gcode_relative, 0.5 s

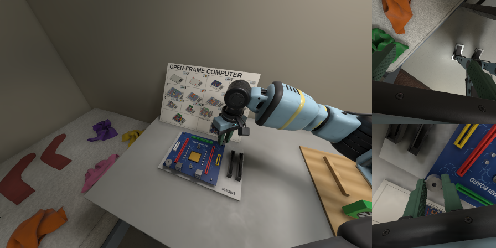R 528 -225 55, 0 1 -100, -22 98 1, 24. L 358 460 103, -1 0 -100, 0 -100 0, 110. Base. Camera 220 -14 442, 74 -13 -66, -17 -99 0

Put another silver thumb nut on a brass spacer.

T1 G91 G1 X0.1 Y-0.2 Z-4.5 A0.0 B0.0 C0.0 S17.9
